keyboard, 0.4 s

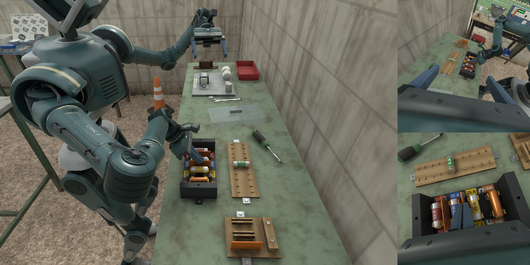R -12 562 580, 57 82 -2, -3 0 -100, 2. L 40 293 898, 9 50 -86, -99 -3 -13, 110. Camera 623, -1 61 80, 100 2 0

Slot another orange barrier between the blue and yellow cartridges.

R> z11
